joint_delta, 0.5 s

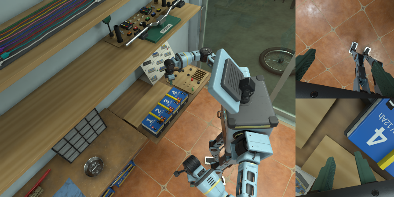R joints 95 65 -85 92 90 -92 7, 461 -424 158, 0 1 -100, -34 94 1, 36. L joints 115 81 -94 126 100 -99 -126, 312 381 229, 0 0 -100, 15 -99 0, 104. Torso joints 518. Base. Camera 357 728 1474, 17 -59 -79, -98 -10 -14

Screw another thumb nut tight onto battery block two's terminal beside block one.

R490580485400499526017500 L501500500500500499500500 B500500500
